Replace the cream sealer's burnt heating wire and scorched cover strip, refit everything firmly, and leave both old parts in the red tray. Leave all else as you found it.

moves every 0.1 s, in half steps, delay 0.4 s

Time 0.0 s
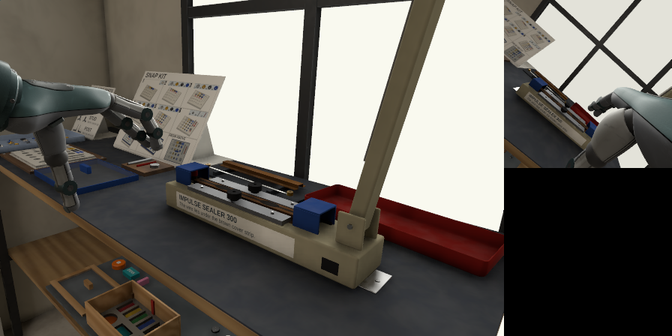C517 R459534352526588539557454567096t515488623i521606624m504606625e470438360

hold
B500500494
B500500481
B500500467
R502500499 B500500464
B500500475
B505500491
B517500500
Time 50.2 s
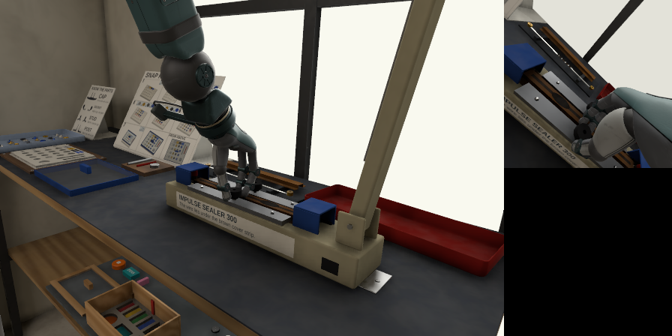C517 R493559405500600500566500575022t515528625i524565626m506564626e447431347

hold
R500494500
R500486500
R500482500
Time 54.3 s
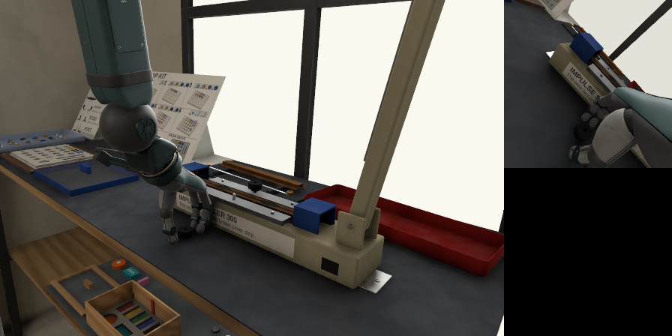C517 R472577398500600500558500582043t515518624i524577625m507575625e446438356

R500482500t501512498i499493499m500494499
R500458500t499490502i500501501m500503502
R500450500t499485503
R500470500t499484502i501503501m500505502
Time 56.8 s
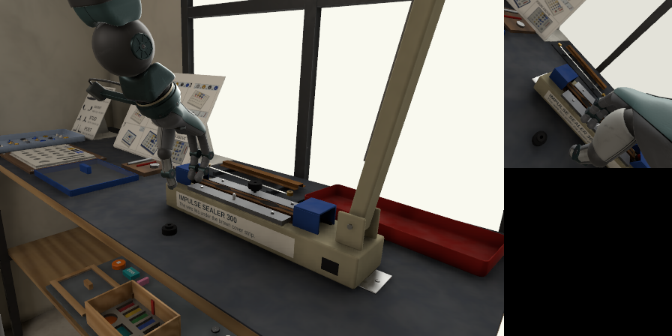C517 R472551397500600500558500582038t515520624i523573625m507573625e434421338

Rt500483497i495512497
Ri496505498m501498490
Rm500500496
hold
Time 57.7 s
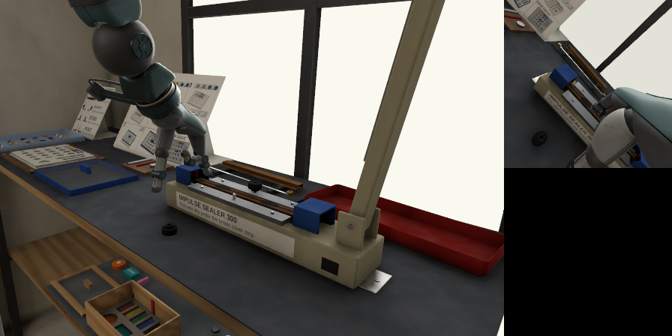C517 R472551398500600500558500582072t515488623i515605624m506544575e434421338

R475518506498448456500t500514500i500490500
R474518507498446449500t500513500i500490500
R474520507498446444500t500510500i500489500
R473522506497446443500t500502500i500490500
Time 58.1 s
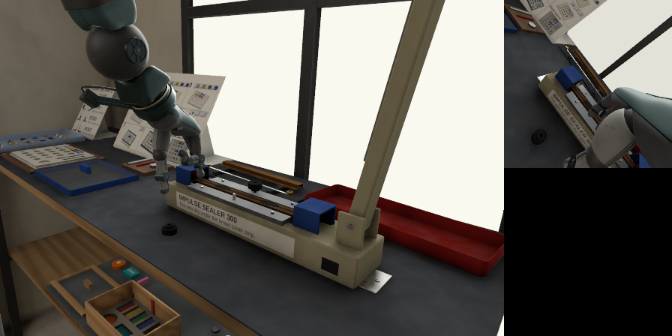C517 R471552398510600499547496588049t515504624i515593626m506544574e434421339

R473526506495448441500t500501500i500495500
R474526505496452438500i500498499
R479540504497462447500t501507499i501493499m500500499
R485560503500474462500t500503499i500496499m500499500
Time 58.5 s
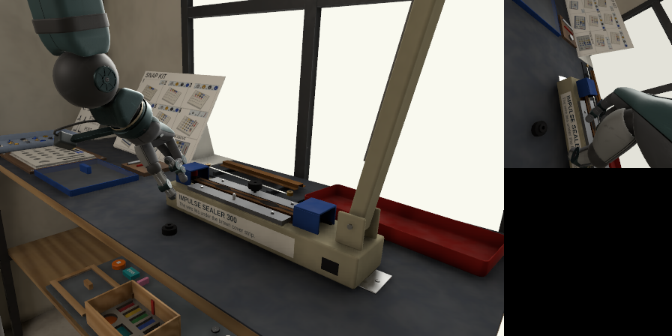C517 R467555400544590508506488599028t515518625i515579626m506544574e434425346

R492562503500486478500t500507499i500492499m500500498
R497548502t500498500i499503500m500500501
R497526499
R497510499
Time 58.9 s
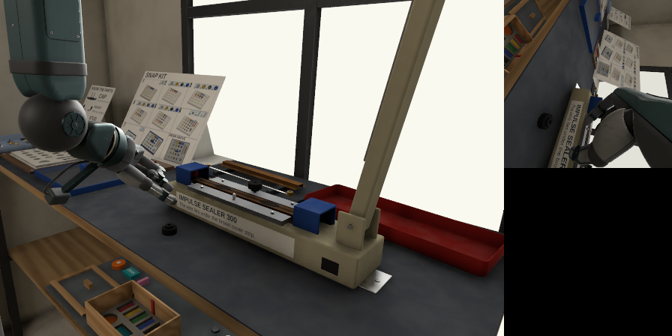C517 R463561401571566525469497595023t515520625i516573625m506544574e436436359

hold
hold
R500502500
R500512500
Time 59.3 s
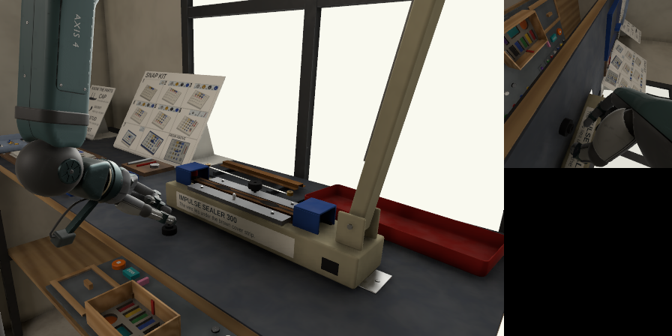C517 R462570402575558530463500593020t515522624i515571625m506543574e440448368

R499522498
R500522500
R500518500
R500516500
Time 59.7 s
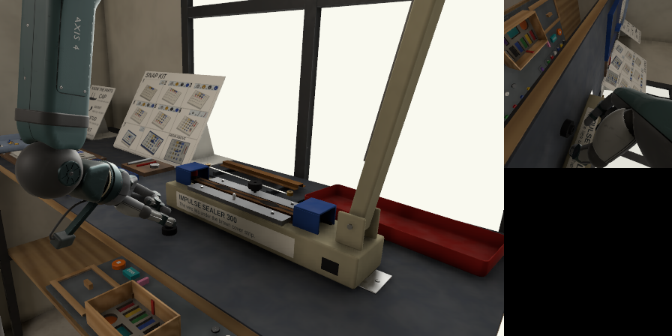C517 R462571402575559530463500593022t515521624i515573625m506544574e440449369

R499514498
R500508500
hold
hold
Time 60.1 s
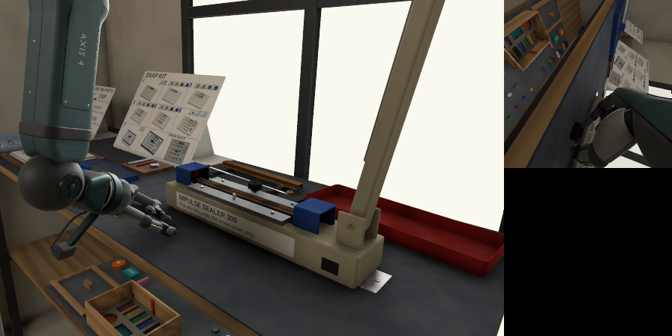C517 R462575402575559530463500593022t515521624i515573625m506544574e441453371

Rt500504500i500496500
hold
Rt500504500
Rt500503500i500497500
Rt500503500i500497500
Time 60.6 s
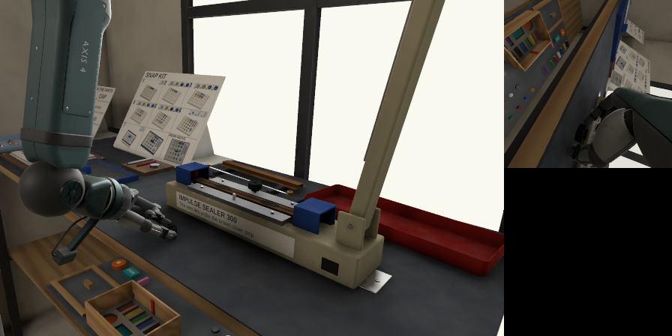C517 R462577401575559530463500593022t515521624i515573625m506544574e442456372

Rt500503500i500497500
Rt500503500i500497500
Rt500503500i500497500
Rt499500500i500496500
Rt500502500i500498500m500500499
Rt500506498i500494498m500500497
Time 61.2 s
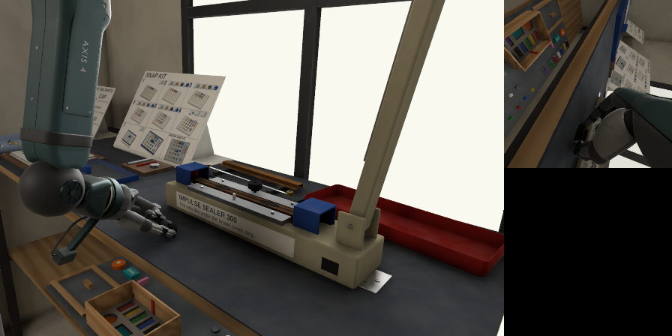C517 R462577401575559530463500593013t516527624i515567625m506543574e442455372

Rt501509498i501493498
Rm500500497
Rt500509498i501492498m500500497
Rm500500497
Rm500500497
hold
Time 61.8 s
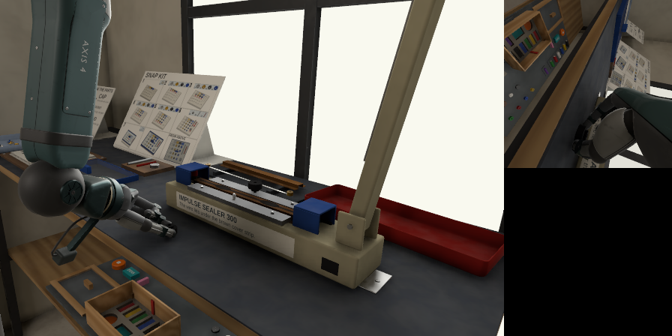C517 R462577401575559530463500593011t515528624i515565625m506544573e442455372

R500498500t501509498m500500497
R500486500
R500476500m500500497
R500470500
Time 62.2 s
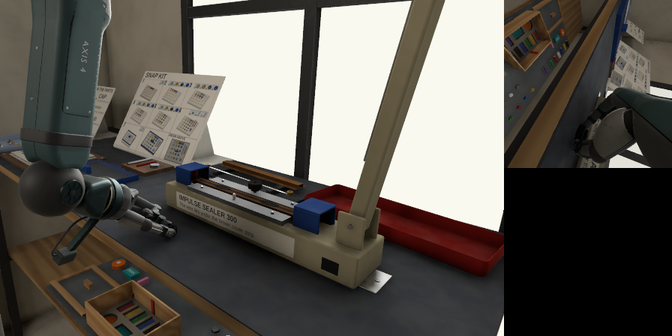C517 R462577401575559530463500593010t515529624i515565625m506544568e442455372

R499474498t501508498m500501498
R500482500
hold
R500500500
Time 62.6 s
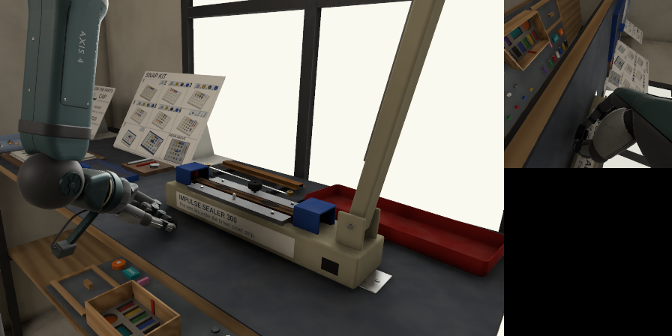C517 R462574401575559530463500593010t515529624i515565625m506544565e441453371

hold
R500498500
R500482500
R500468500502502503500
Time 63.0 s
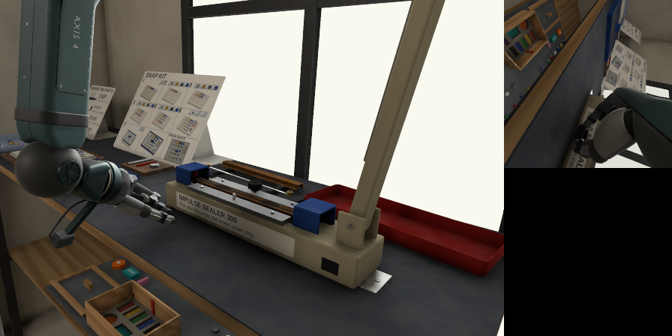C517 R462571401575559530463500593011t515529624i515565625m506545564e440449368

R502472499505508511500
R503486498508512516500
R504494500510514520500
R504496500513516520500
R505498497513516520500
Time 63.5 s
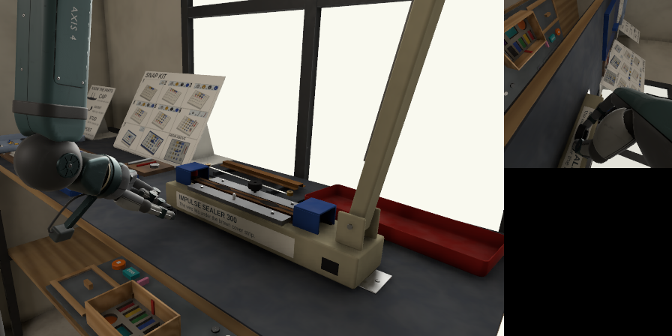C517 R462567402575559530463499593011t515529624i515565625m506545564e439445366

R505500497513516520500
R506498498513516520500
R505498497512516523500
R505498497512516523500
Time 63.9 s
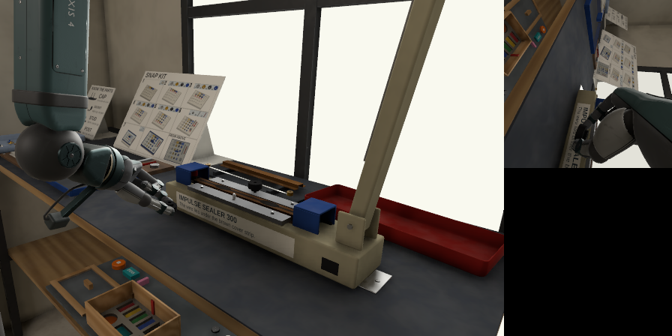C517 R463566401569567527474488596011t515529624i515565625m506545564e439443364

R505500497514516522500
R505500497513516520500
R505498497513516520500
R505498497514516522500
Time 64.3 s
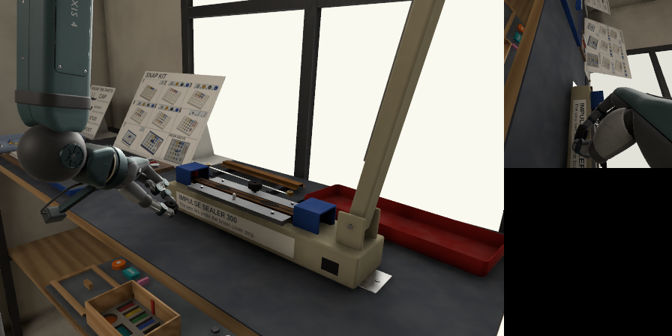C517 R464566401561575526488476596011t515529624i515565625m506545564e440442363

R505498497514516522500
R505500497516516521500
R505498497516516521500
R507500496514516522500
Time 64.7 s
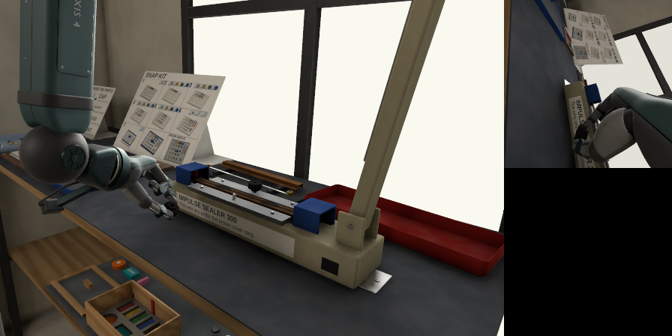C517 R464566400552581527504466594011t515529624i515565625m506545564e442443363

R507498496513516520500
R505500497515516519500
R505500497516516521500
R505500497516516521500
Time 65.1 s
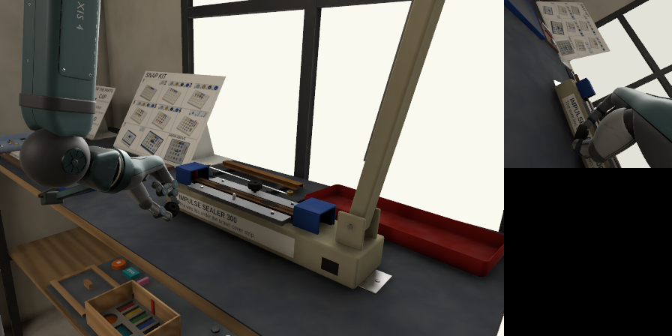C517 R465566399543585531519458589011t515529624i515565625m506545564e444444362

R507500496516516521500
R506500494516516521500
R505500497516514521500
R505500497516514521500
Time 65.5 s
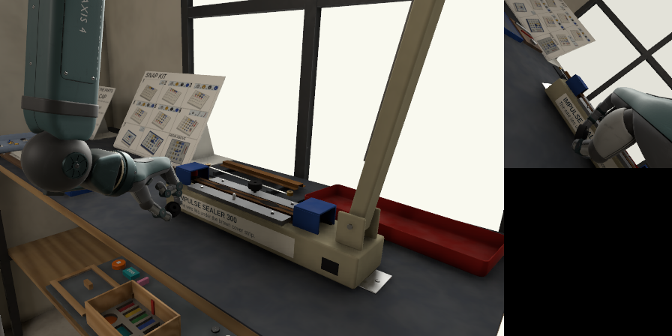C517 R465566399532587536537453580011t515529624i515565625m506545564e446444362

R506500494516514521500
R506502494516514521500
R506502494516514521500
R505500497516514521500
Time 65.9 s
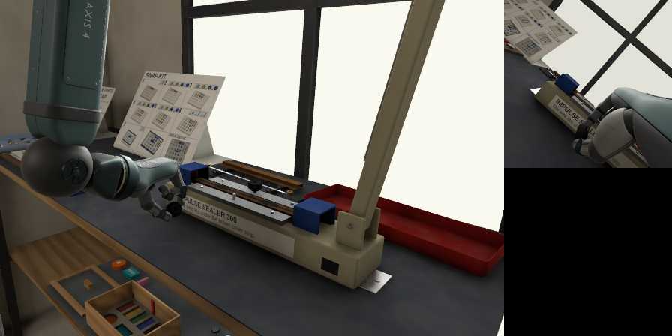C517 R466566398523587544553452569011t515529624i515565625m506545564e448446362

R504500495517514520500
R506502494517514520500
R506502494516514521500
R507502496516514521500
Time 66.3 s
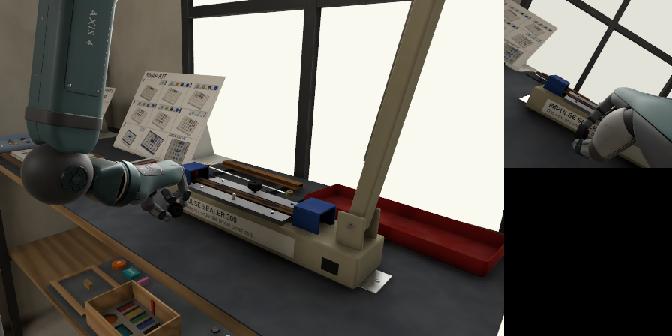C517 R467566398514584552568454557011t515529624i515565625m506545564e450448362

R504502495519514521500
R504502495519514521500
R504502495517514520500
R504502495517512520500
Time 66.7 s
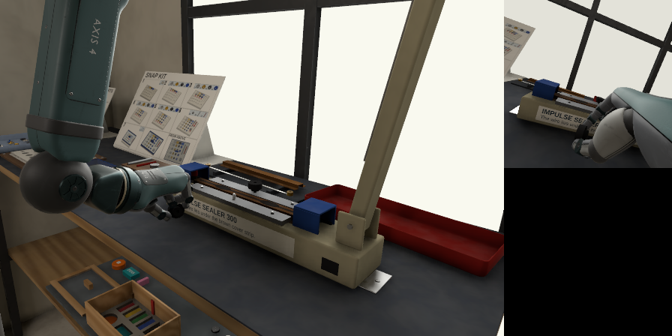C517 R468566397509580560578458546011t515529624i515565625m506545564e452450363

R504502495517512520500
R504502495519514521500
R506502494519514521500
R504502495517512520500
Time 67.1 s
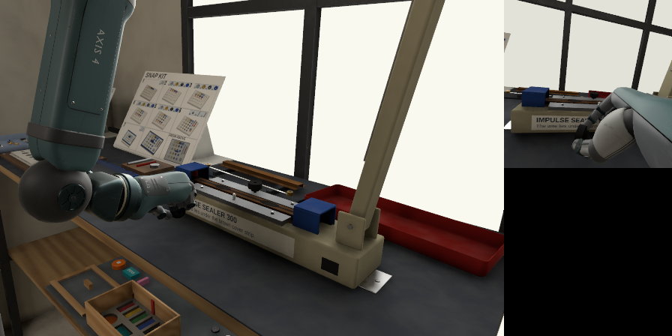C517 R468566397502571570589467531011t515529624i515565625m506545564e454453363

R504502495517512520500
R504502495517512520500
R504504495517512520500
R502506496517510520500
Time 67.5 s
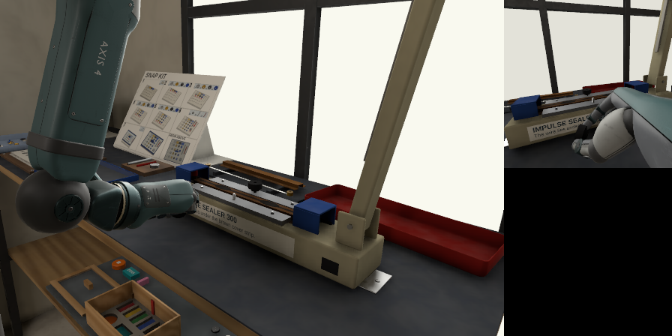C517 R469566396499561579596478518011t515529624i515565625m506545564e456457364

R502510496516510518500
R502526496510506512500
R502538499506504506500
R500538500
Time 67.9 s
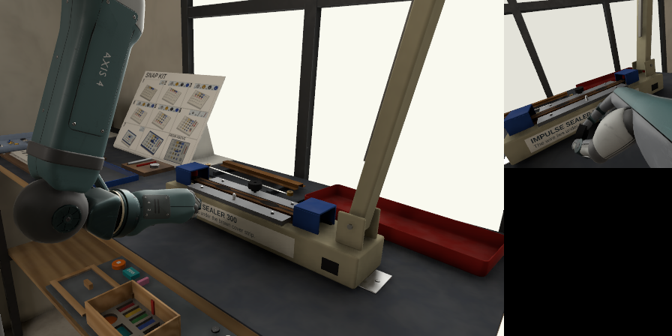C517 R470566395498550586599491508011t515529624i515565625m506545564e457460365

R500530500
R500520500
R501514497
R500508500
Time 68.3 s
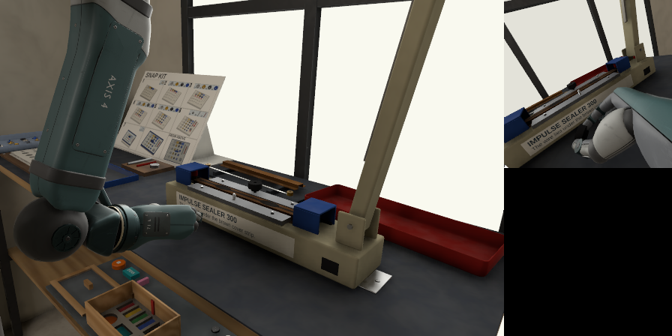C517 R470571395498542591600500502011t515529624i515565625m506545564e459467367

hold
hold
hold
Rt500504499i501496499
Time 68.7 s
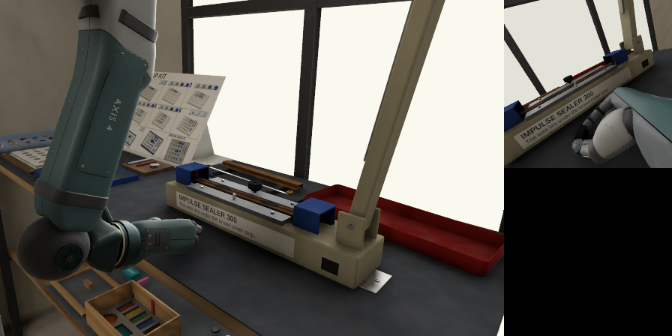C517 R470576395498542591600500502011t515529624i515565625m506545564e460473368

Rt499500500i500499500
Rt500498500i500502500
Rt500496500i500504500
Rt501491500i500509500m500500502
Rt500491500m500499506
